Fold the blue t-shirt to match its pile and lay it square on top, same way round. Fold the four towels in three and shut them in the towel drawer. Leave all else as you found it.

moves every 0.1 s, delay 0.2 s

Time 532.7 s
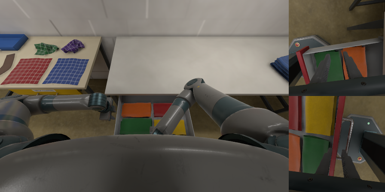C562 R516682262500600509502509400029e570617320 L448674301500600507498493600039e364602285 E500562

R511521477507500500500e492523476
R509526484508500500500
R506528491507500500500
R505526496506500500500e506513483
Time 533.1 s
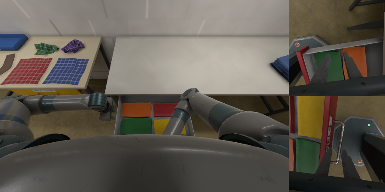C562 R520688253500599517501517401029e568627310 L448674301500600507498493600039e364602285 E500562

R503522498504500500500e511511484
R502518499503500500500e514510485
R501513499502500500500e513508487
R501508499e512507489
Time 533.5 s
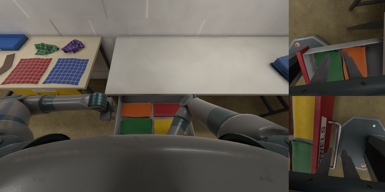C562 R521697251500597524501524403029e569632304 L448674301500600507498493600039e365602285 E500562

R501504499e509504493
hold
hold
hold
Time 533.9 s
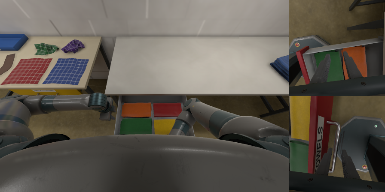C562 R521700251500597526501526403029e572635300 L448674301500600507498493600039e364602285 E500562

R500502500e504501498
R500504501e509502495
R501509503e516503491
R501513505e521504488
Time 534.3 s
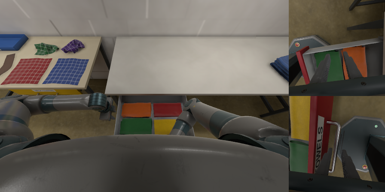C562 R521701251500597526501526403029e573635300 L448674301500600507498493600039e364602285 E500562

R501516506501499501500e524505485
R500517506e524506483
R501517505e521505484
R501516504e517504487
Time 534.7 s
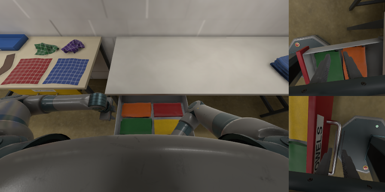C562 R521705252500597526501526403029e579636296 L448674301500600507498493600039e364602285 E500562

R501512502e513503489
R501508501e511503490
Re507502493
R500501500
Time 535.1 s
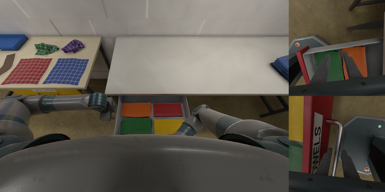C562 R521710254499596526502526404029e585638291 L448674301500600507498493600039e364602285 E500562

hold
R501500500500500500472
hold
R501500499
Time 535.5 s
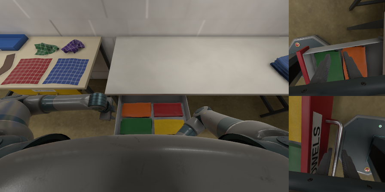C562 R521711254499596526502526404029e587639290 L448674301500600507498493600039e364602285 E500562

hold
R501500499500501500500
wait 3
R501500500
R501500502
R501500505
R501500509
R501500513
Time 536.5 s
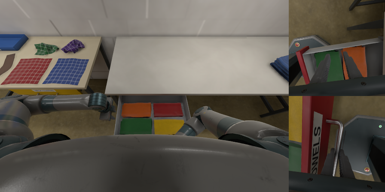C562 R521711255499597526502526404014e587639290 L448674301500600507498493600039e364602285 E500562

R501500517
R501500521
R501500524
R501500528
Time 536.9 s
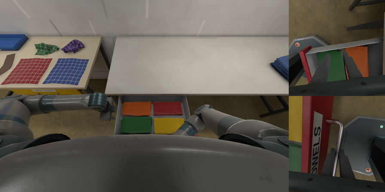C562 R521711258499597526502526403014e588637292 L448674301500600507498493600039e364602285 E500562

R502500531
R502500535
R502500537
R502500538
